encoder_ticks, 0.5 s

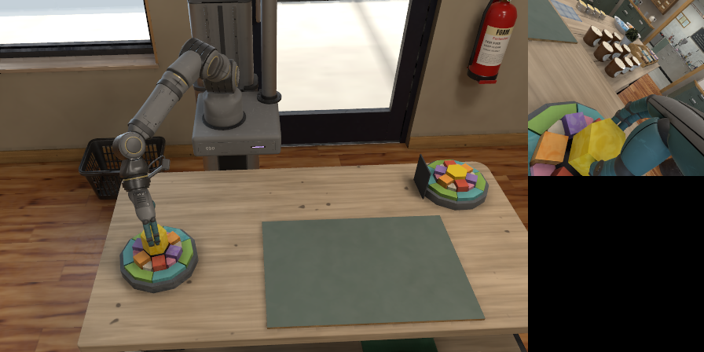R joints 7 45 -25 72 57 47 -68, 622 -152 111, 1 1 -100, 97 24 1, 50, tips 13 9 104, 20 71 106, 6 71 105. Torso joints 560. Base. Camera 1418 105 974, -75 2 -66, 3 100 -1
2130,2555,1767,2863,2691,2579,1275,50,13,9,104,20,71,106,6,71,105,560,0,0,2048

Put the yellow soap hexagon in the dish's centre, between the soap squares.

2136,2563,1776,2869,2700,2572,1263,35,13,22,103,19,64,105,6,65,104,560,0,0,2048
